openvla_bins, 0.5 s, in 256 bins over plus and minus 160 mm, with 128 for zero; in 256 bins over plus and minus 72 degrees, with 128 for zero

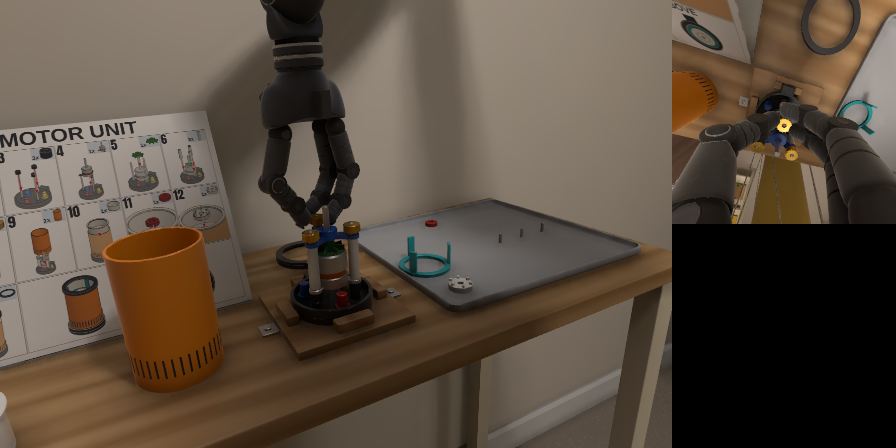R -32 -19 588, 7 94 32, 78 -25 57, 5, tips 0 -17 175, 15 4 173, -15 17 177. Base. Camera 307, -7 -94 -32

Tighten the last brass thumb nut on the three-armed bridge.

132 128 129 133 195 151 0 128 119 132 128 127 128 128 136 131 128 128 128
